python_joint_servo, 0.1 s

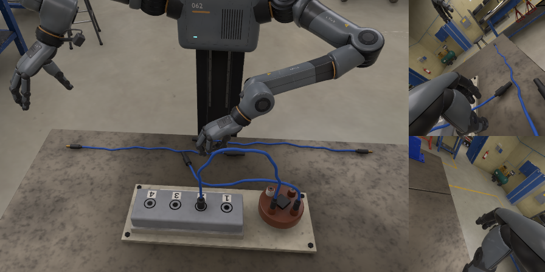R joints 74 99 -58 99 -107 85 -116, 553 -409 327, 0 -1 -100, 71 -71 0, 96, tips 17 -13 122, 29 106 123, 6 107 125, -18 107 121. L joints 58 66 -76 126 62 -32 10, 492 20 103, 10 -12 -99, -35 92 -14, 39, tips 17 -19 124, 26 -75 125, 6 -74 125, -13 -40 67. Torso joints 645. Base. Camera 1186 77 856, -70 -8 -71, -11 99 0
right.servo_j([1.288, 1.722, -1.005, 1.734, -1.865, 1.486, -2.023])
right.gripper.move(0.096)
right.move_thumb(0.017, -0.013, 0.122)
right.move_index(0.029, 0.106, 0.123)
right.move_middle(0.006, 0.107, 0.125)
right.move_ring(-0.018, 0.107, 0.121)
left.servo_j([1.018, 1.145, -1.325, 2.196, 1.074, -0.566, 0.182])
left.gripper.move(0.039)
left.move_thumb(0.017, -0.019, 0.124)
left.move_index(0.026, -0.075, 0.125)
left.move_middle(0.006, -0.074, 0.125)
left.move_ring(-0.013, -0.040, 0.067)
torso.move(0.645)
base.move(0.000, 0.000, 0.000)

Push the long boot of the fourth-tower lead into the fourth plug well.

right.servo_j([1.288, 1.722, -1.005, 1.733, -1.864, 1.485, -2.023])
left.servo_j([1.067, 1.051, -1.316, 2.139, 1.211, -0.638, 0.248])
left.move_thumb(0.017, -0.018, 0.124)
left.move_index(0.026, -0.074, 0.125)
left.move_ring(-0.013, -0.040, 0.066)
